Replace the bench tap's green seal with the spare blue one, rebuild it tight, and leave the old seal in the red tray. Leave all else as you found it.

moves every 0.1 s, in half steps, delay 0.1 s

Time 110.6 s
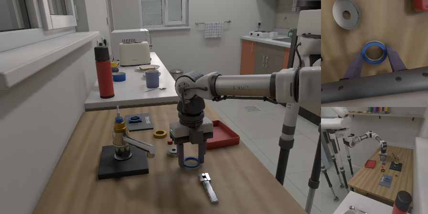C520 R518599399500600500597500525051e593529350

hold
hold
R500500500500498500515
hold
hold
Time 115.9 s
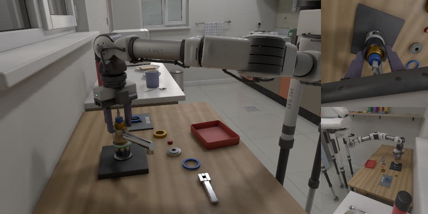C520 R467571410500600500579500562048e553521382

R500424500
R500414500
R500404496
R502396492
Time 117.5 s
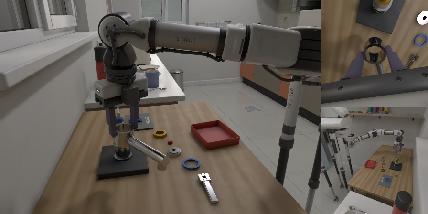C520 R475563381493599509579500561048e567517368

R517590441503500504500
R515590449503500504500
R511582465e518552478
R506568480502500501500e506546488
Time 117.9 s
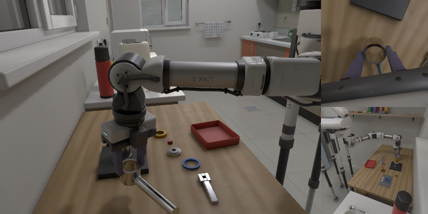C520 R478581369490599512579501561048e573528360

R501548494e503528495
R501530498
R500516500
hold
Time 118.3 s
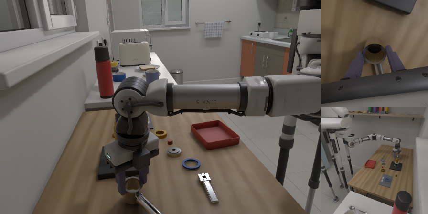C520 R479591368490599512579501561048e575534358

hold
hold
R500502500500500500519
hold
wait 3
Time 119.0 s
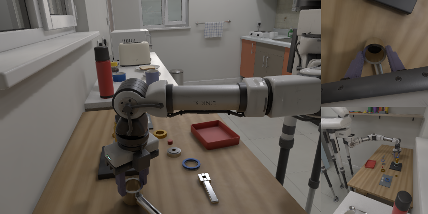C520 R478591368490599512579500561060e574535358

hold
hold
hold
R500490500
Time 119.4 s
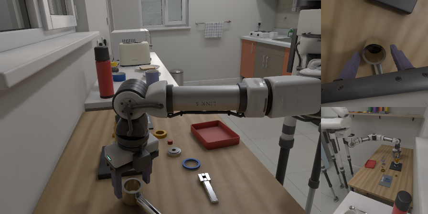C520 R478591368490599512579500561067e574535358

R500474500503500504500
R499458511507498508500
R496452529517494515500
R494454551521492520500
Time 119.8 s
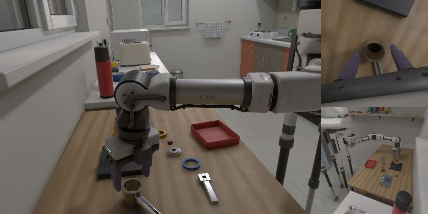C520 R478585369486598515578501562067e576533358

R493460566524492524500
R491466579526494525500
R493468582526494523500
R494468580526492523500
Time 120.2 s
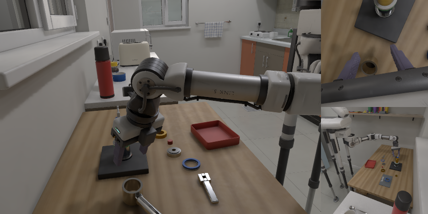C520 R477578383470590530575503566067e583535354

R492466579526494523500
R493470571524494519500
R495476556519496515500
R498486535513498509500
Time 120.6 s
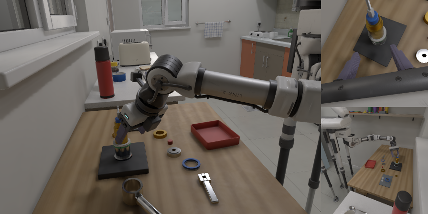C520 R476571399456579543571501570067e588540351

R499494515
R500498504502500501500
hold
hold
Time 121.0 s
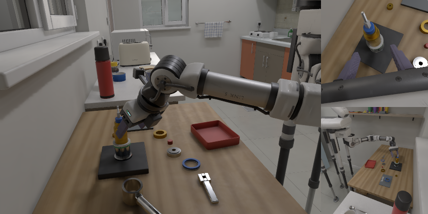C520 R476570402453576546571501571067e589542351

R491516509
R478534520
R468548531
R466548534
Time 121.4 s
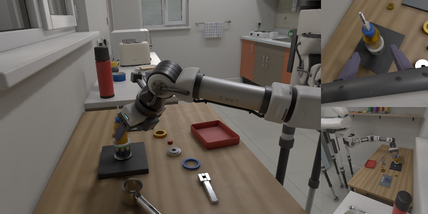C520 R473574404453576546571501571067e587543352

R470542532
R476532524500498500500
R483524516
R487518511
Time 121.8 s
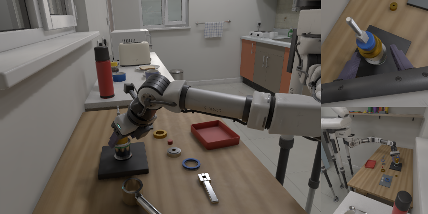C520 R467582410453576546570500571067e580546355

hold
R499504502
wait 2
R500500500500500500460
R500500500500500500460
R500500500500500500460
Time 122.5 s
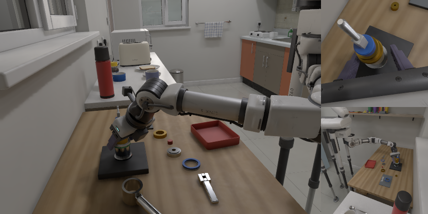C520 R466584411453576546570500571067e579547356

R500500500500500500460
R500500500500500500460
R500500500500500500490
R500498500500500500490
R500488500500500500490
R500476500
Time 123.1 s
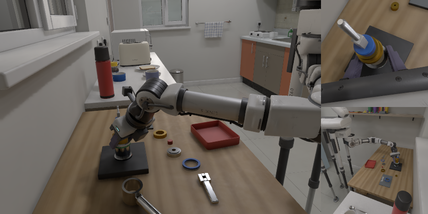C520 R466584411453576546570500571051e579547356

R500462500
R500454500
R501450498e497490501
R503452499e501488498
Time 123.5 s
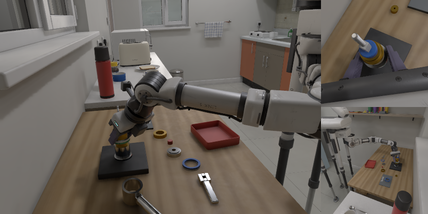C520 R466580411454576545570500571051e578544356

R503458499
R503462499
R501472498
hold
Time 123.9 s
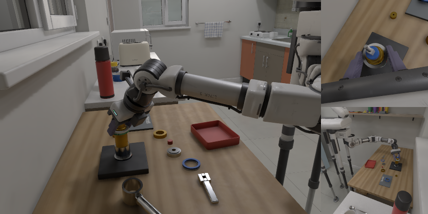C520 R466572411454576546570500571051e578542356

hold
R503494499
R500500500502500501515
hold
hold
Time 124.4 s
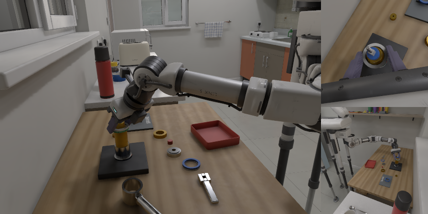C520 R466571411453576546570500571051e578542356

R500500500500500500500
hold
hold
R502504501499500497500
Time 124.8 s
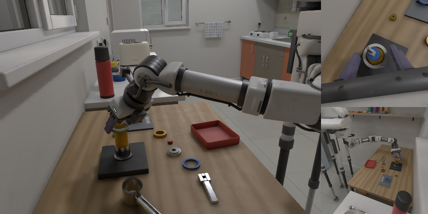C520 R466571411453576546570500571066e578542356

R503504499491500491500
R503502499483500485500
R501502498478500477500
R501502498475500474500
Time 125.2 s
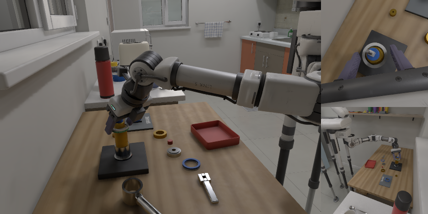C520 R466572411459582540570501571066e576538358

R502500496475500474500
R504500497474500475500
R504502497474500475500
R503502499474500475500
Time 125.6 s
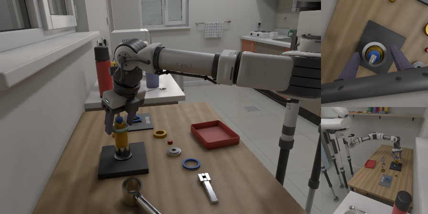C520 R467572411475594525570500571066e567528365

R501502498475500474500
R501500498475500474500
R504500497476500476500
R504500497479500480500
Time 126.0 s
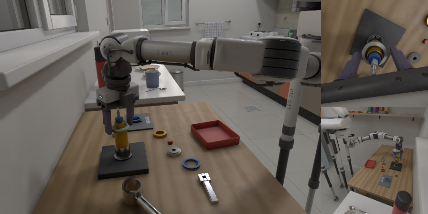C520 R467572410493599508570500571066e558522376

R501500498488500489500
hold
R501500498498500499500
hold
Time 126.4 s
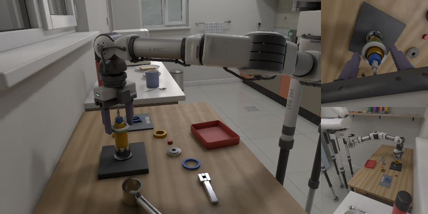C520 R467572410499600500570500571066e553520382

hold
R499500502500500500460
R500500500502500501460
R500500500500500500460
R500500500500500500500
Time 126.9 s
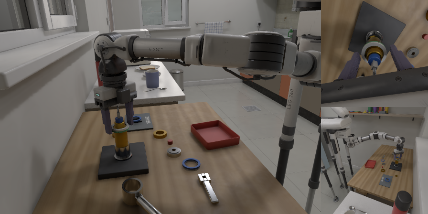C520 R467572410500600500570500571066e553520382

hold
hold
hold
hold
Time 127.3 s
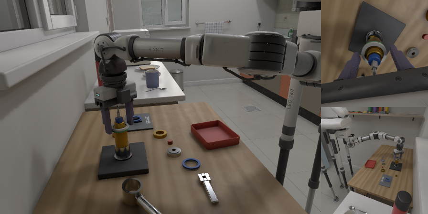C520 R467572410500600500570500571066e553520382

R500500500500500500460
R500500500500500500490
R500498500500500500490
R500484500500500500490
R500468500
R500446500500504500500
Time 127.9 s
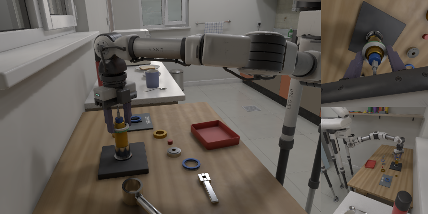C520 R467572410500600500570500571051e553520382

R502428501499508502500
R505418503500516500500
R510412503500520500500
R530418511500520500500
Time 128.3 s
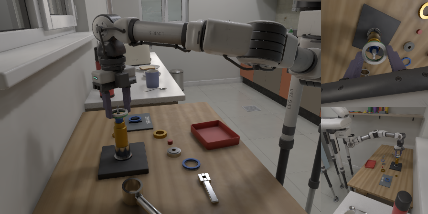C520 R468559410499600500574501567051e553514385

R557440521500520500500
R576484526500522500500
R584524530501522498500
R589548533501522498500e548512439
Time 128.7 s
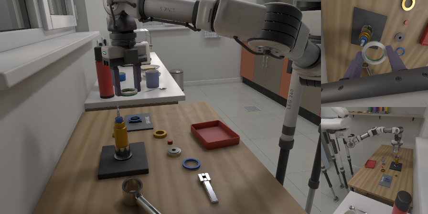C520 R478547414499600500584501555051e560507381

R592556535501522498500
R594556536501524498500
R594558536501524498500
R592556535501522498500
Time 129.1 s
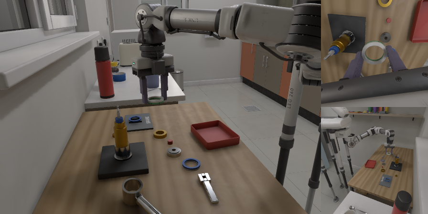C520 R496557421499600499591501541051e570509369

R592558535501522498500
R594556536501522498500e532524469
R594556536503522499500
R592554535500522500500
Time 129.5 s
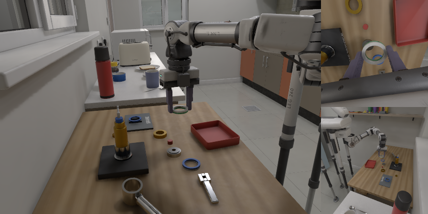C520 R515569427500600499597500526051e577512362

R592554535500522500500
R590554535501522498500
R584550533501522498500
R568540526501518498500e503522490
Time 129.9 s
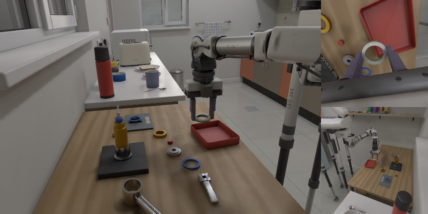C520 R534580434499600499599501510051e582515358

R547528518500512500500e502516492
R523514508
R508504502
hold
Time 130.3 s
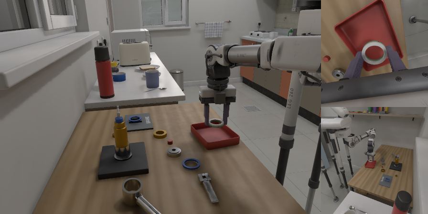C520 R545587438500600499600500501051e583518357

R500500500
R500502500
R496514503498500499500
R493530505494500499500
R493544505
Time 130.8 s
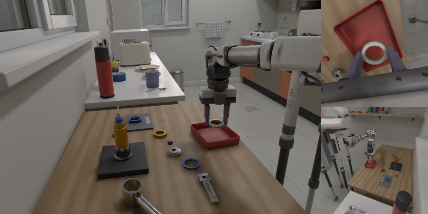C520 R545587438500600499600500501051e582518357

R496548503
R500538500
R500526500
R500518500
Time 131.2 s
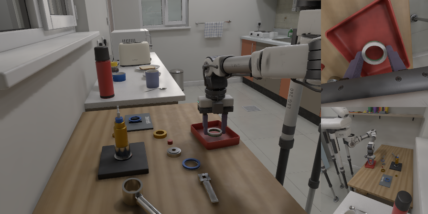C520 R544596439500600496600500501051e578521359

R500514500
R500508500
hold
hold
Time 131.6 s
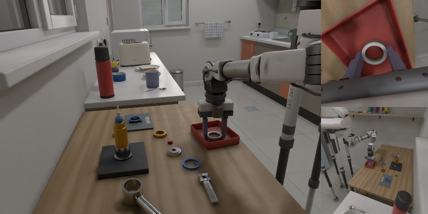C520 R544599439500600496600500501051e577522359

R500500500500500500511
hold
hold
hold
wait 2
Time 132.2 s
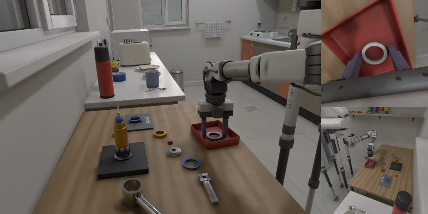C520 R544599439500600496600500501062e577522359

R500498500
R500494500504500500500
R500490500506498501500
R500492500
hold
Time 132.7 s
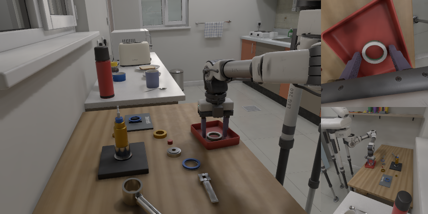C520 R544598439500600499600500502062e579523358

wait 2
R500500500500500500460
R500500500500500500460
R500500500500500500460
R500500500500500500460
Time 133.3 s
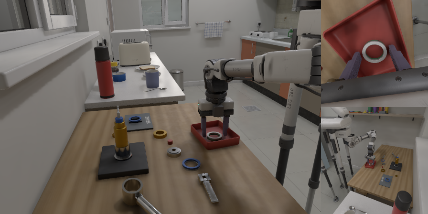C520 R544598439500600499600500502061e579523358

R500500500500500500490
R500500500500500500490
R500498500500500500490
R500484500
R499466502
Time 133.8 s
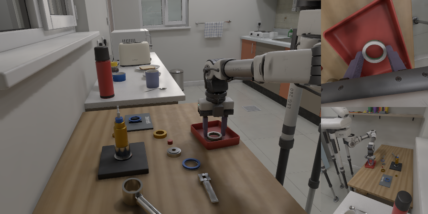C520 R544597439500600499600500502051e579523358

R496444503
R487432507
R462446521501498498500
R436468537e445494537
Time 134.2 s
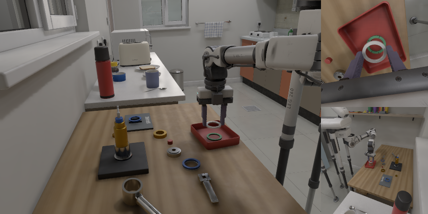C520 R542586440500600499600500502051e580518359

R416486549500496500500e423504552
R406490555
R403492556
R403494556502498501500
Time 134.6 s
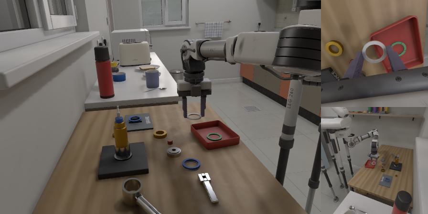C520 R525582450500600499600500504051e567517368

R403494556
R402494557499496502500
R402494557499496502500
R401492557
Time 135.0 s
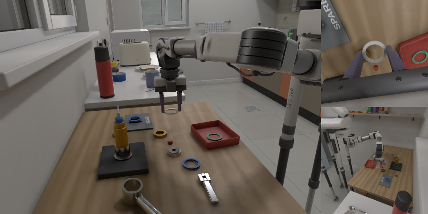C520 R505581462500600500600500506051e553518383

R402494555
R402494555501498503500
R404494554499496502500
R411494550
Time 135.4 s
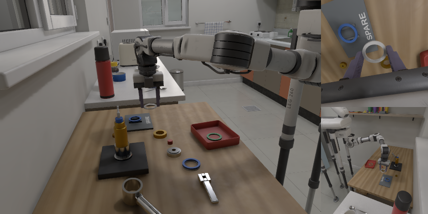C520 R485579474500600500600500508051e542520400

R429496542
R449498528501498503500
R473498513
hold
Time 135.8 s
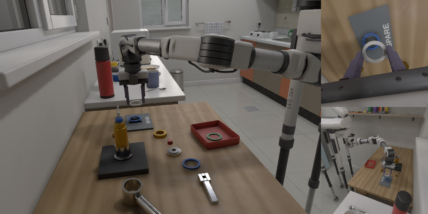C520 R472578481500600500600500509051e537522417

R498500499
hold
R498502499
R496518498
R494538499
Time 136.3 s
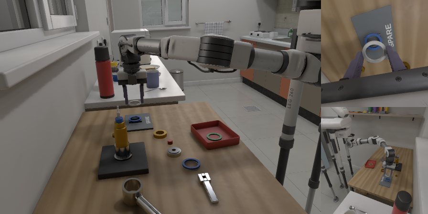C520 R471578482499600501600501509051e536523418

R494556499
R496564498
R498552499
R498536499
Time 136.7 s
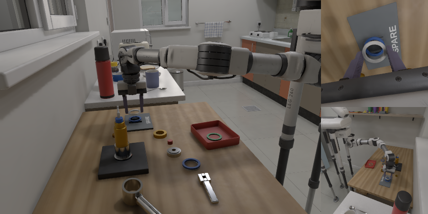C520 R470589481500600500600500509051e536527418

R500522500
R502516501
R500510500
hold
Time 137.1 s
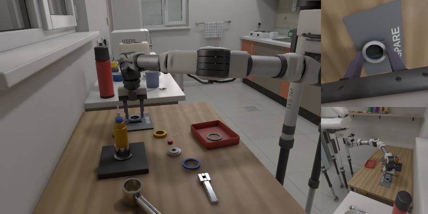C520 R470594481499600500600501509051e535530418

hold
R500502500498500499513
hold
hold
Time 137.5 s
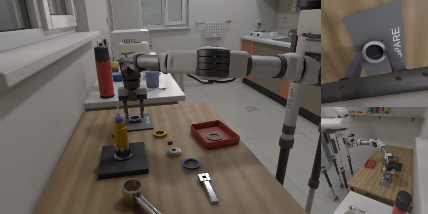C520 R470594481499600500600501509051e535530418

hold
hold
hold
hold
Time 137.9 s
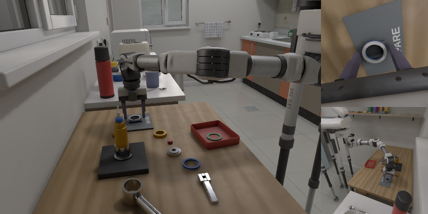C520 R470594481500600500600500509064e535530418

hold
R500502500
R500506500
R500508500
R500506500
hold
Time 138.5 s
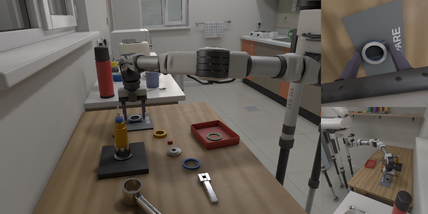C520 R470595481500600500600500509064e535531418

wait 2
R500500500500500500460
R500500500500500500460
R500500500500500500460
R500500500500500500460
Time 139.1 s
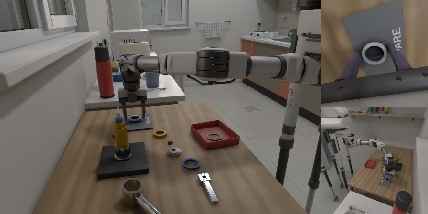C520 R470595481500600500600500509056e535531418

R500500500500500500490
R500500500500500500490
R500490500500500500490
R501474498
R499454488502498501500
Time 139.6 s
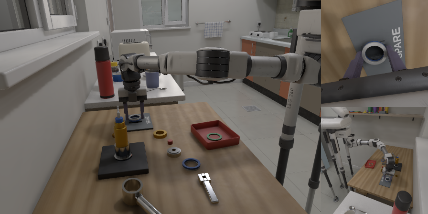C520 R470594481500600500600500509051e535531418

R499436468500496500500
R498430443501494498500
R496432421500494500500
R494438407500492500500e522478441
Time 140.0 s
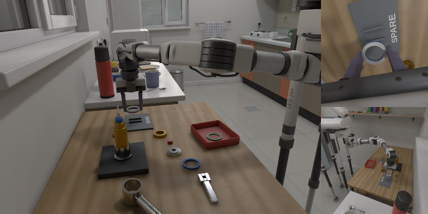C520 R470582473500600500599500512051e537525414

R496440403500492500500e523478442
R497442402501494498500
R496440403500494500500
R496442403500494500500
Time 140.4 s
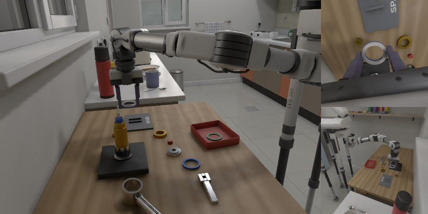C520 R469569453500600501599500517052e542520402

R496442403498494499500
R496442403498494499500
R495442401500494500500
R496452399500494500500
